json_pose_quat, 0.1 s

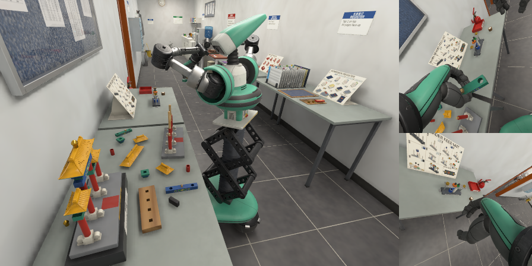R 498 -298 349, 0 0 -100, 100 8 0, 41, tips 15 19 124, 24 75 125, 6 75 125, -10 40 66, -21 39 59. L 378 -54 334, 1 2 -100, -100 5 0, 19, tips 15 -30 124, 23 -64 125, 6 -64 125, -10 -42 56, -22 -42 51. Base. Camera -398 1052 672, 45 -74 -50, -85 -53 3
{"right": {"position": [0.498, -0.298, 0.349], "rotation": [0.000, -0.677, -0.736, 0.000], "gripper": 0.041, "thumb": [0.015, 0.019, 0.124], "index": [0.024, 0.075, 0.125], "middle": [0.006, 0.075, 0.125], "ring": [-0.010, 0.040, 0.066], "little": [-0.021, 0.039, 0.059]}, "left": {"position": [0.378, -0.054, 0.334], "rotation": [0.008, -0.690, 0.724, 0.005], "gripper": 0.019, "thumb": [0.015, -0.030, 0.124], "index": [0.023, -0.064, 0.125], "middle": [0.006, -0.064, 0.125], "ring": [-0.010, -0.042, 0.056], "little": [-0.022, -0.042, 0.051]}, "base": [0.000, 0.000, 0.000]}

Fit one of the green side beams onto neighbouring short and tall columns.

{"right": {"thumb": [0.015, 0.018, 0.124], "index": [0.024, 0.074, 0.125], "ring": [-0.010, 0.040, 0.065], "little": [-0.022, 0.040, 0.059]}, "left": {"position": [0.379, -0.080, 0.312], "rotation": [0.004, -0.661, 0.751, 0.001], "gripper": 0.004, "thumb": [0.017, -0.046, 0.118], "index": [0.022, -0.054, 0.123], "middle": [0.006, -0.055, 0.122], "ring": [-0.010, -0.043, 0.056], "little": [-0.021, -0.041, 0.052]}}
